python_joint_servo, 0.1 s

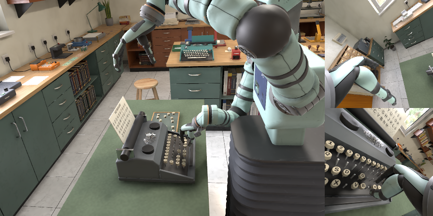R joints 17 0 -48 113 31 -155 136, 357 -44 87, 6 -3 -100, 82 -57 7, 11, tips 13 23 104, 13 56 106, 5 36 63. L joints 138 72 -99 97 134 -115 115, 470 242 544, 0 0 -100, -87 -50 0, 81, tips 13 10 103, 18 -89 104, 3 -90 105. Torso joints 321. Base. Camera 306 888 746, 14 -88 -46, -99 -12 -7
right.servo_j([0.300, -0.005, -0.836, 1.978, 0.545, -2.698, 2.382])
right.gripper.move(0.011)
right.move_thumb(0.013, 0.023, 0.104)
right.move_index(0.013, 0.056, 0.106)
right.move_middle(0.005, 0.036, 0.063)
left.servo_j([2.408, 1.251, -1.725, 1.695, 2.333, -2.004, 2.006])
left.gripper.move(0.081)
left.move_thumb(0.013, 0.010, 0.103)
left.move_index(0.018, -0.089, 0.104)
left.move_middle(0.003, -0.090, 0.105)
torso.move(0.321)
base.move(0.000, 0.000, 0.000)

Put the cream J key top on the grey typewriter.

right.servo_j([0.265, 0.107, -0.730, 2.097, 0.590, -2.664, 2.276])
right.move_thumb(0.013, 0.022, 0.104)
right.move_index(0.013, 0.055, 0.105)
left.servo_j([2.407, 1.250, -1.725, 1.694, 2.332, -2.003, 2.006])
